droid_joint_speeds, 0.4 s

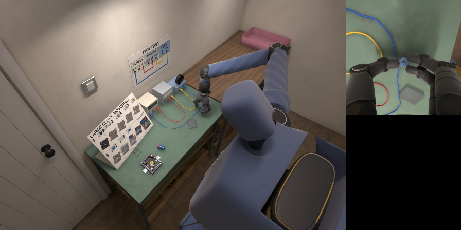R joints 98 72 -120 115 -69 -8 -45, 583 -513 25, 0 0 -100, -100 8 0, 14, tips 0 -20 159, 15 17 160, -15 17 160. Torso joints 729. Base. Camera 2 434 1233, 44 -48 -76, -74 -68 -1

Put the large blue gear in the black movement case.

[0.01, -0.04, 0.04, 0.09, -0.05, 0.00, 0.13, 1.00, 0.000, 0.000, 0.000, 0.000, 0.000, 0.000, 0.000, 0.000, 0.000, 0.000, 0.000, 0.000, 0.000]
